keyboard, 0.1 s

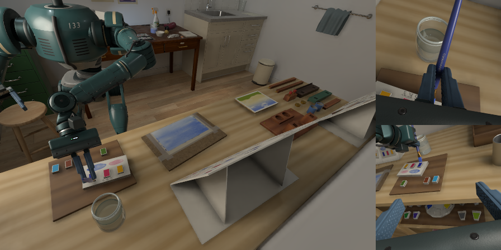R -565 388 442, 72 38 -57, -66 14 -74, 110. L -234 434 267, 40 65 -65, -85 -1 -53, 11. Base. Camera 531, 5 65 76, 100 -7 0

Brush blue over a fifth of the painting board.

L> d4 f2 s5 x11
